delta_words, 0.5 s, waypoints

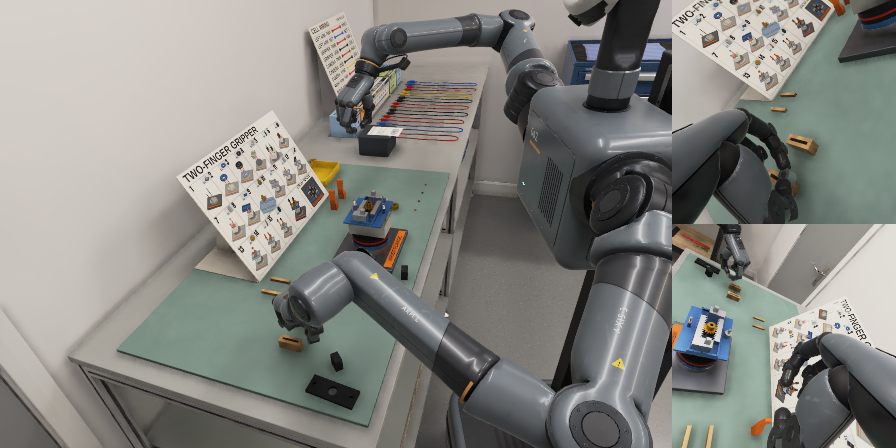R 18 408 1038, 0 100 0, -75 0 -66, 11, tips 17 27 108, 26 65 109, 6 44 75, -13 41 66. L -112 601 548, -3 100 5, 56 6 -83, 1, tips 17 -33 107, 25 -56 109, 6 -45 64, -13 -42 57. Base. Camera 660, -5 55 83, 100 9 0

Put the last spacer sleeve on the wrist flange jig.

R right 0 open 1t500500500i499500500m500500500r500500499 L right 96 up 83 away 145 tipaway 1 cw 24 close 1t501494498i499506497m500500500r500501501 B500500500
